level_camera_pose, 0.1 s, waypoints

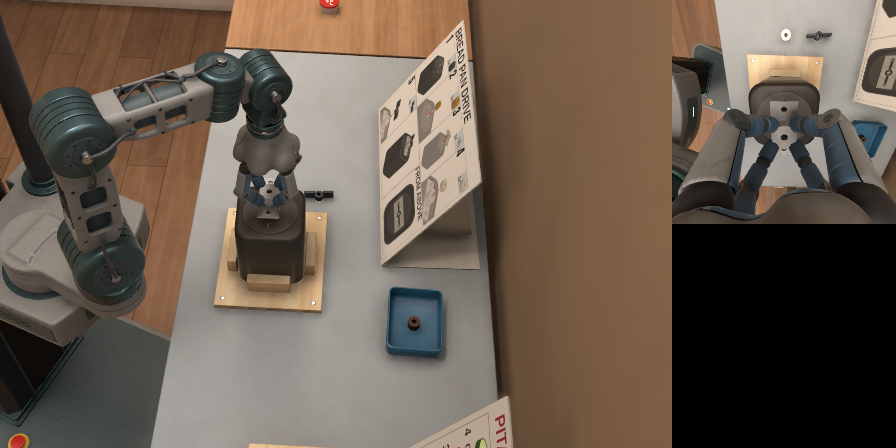R -85 1146 934, 0 100 0, 70 0 -72, 28, tips 0 -23 157, 24 0 157, 0 24 157, -23 0 157. Base. Camera 1360, 2 80 60, 100 -3 0
R479786484500600500570500428028t500500500i500500500m500500500r500500500 B500500500

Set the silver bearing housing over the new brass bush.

R479789484500600500570500429013t500508497i486500494m500485493r514500494
